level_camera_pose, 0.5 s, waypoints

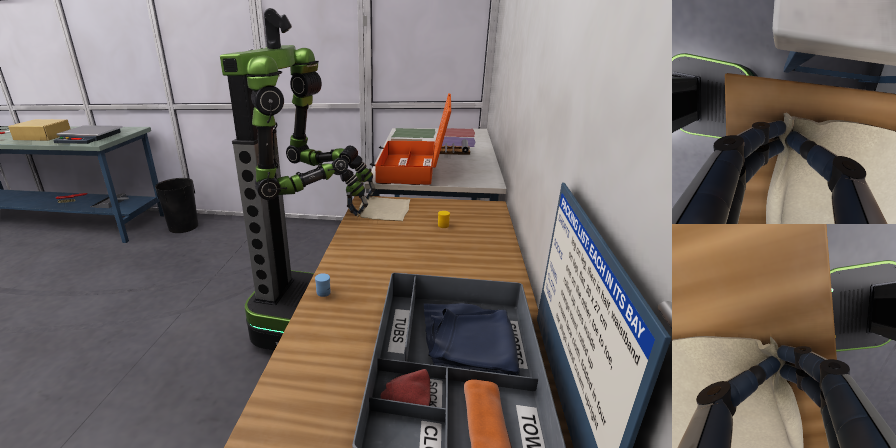R 61 833 1904, 4 100 -1, -94 4 33, 0, tips 0 -13 143, 12 2 146, -12 2 146. L 113 831 2092, 4 100 1, 98 -4 -20, 1, tips 0 12 145, 12 -6 147, -12 -6 148. Base. Camera 849, -2 42 91, 100 5 0
R515708726504600499406504533000t500500500i500500500m500500500 L528708773504600501598496480001t500500500i500500500m500500500 B500500500

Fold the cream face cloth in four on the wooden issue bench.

R515708726503600499406503534000t500522489i500482490m500482490 L528708773503600501598497480000t500476487i500523489m500520489
